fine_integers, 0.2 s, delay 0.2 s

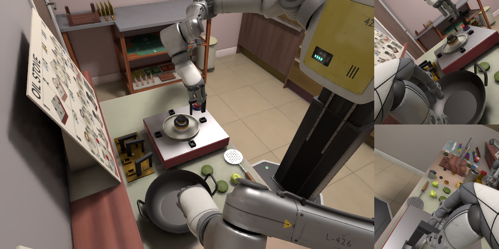R 461 -230 188, -19 1 -98, 6 100 0, 7, tips 17 38 134, 25 61 136, 6 61 135, -11 47 60. L 666 141 158, 0 -20 -98, 1 98 -20, 26, tips 15 -30 134, 25 -71 135, 7 -72 135, -11 -43 71. Base. Camera 799 350 699, -32 -64 -69, -90 44 1
46054,-23020,18829,-834,-29463,-103,667,1653,3822,13401,2531,6108,13551,630,6109,13530,-1065,4694,6031,66625,14074,15806,-88,-31216,3206,2558,1513,-2962,13398,2544,-7115,13534,660,-7165,13500,-1109,-4327,7083,0,0,0

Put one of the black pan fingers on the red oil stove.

45756,-22920,16917,-191,-29392,-4,0,1650,5814,12622,2382,5062,13133,595,5143,13014,-1063,4632,6041,66616,14081,15811,-86,-31214,3204,2609,1529,-2934,13350,2544,-7135,13538,658,-7184,13507,-1109,-4326,7094,10,7,5
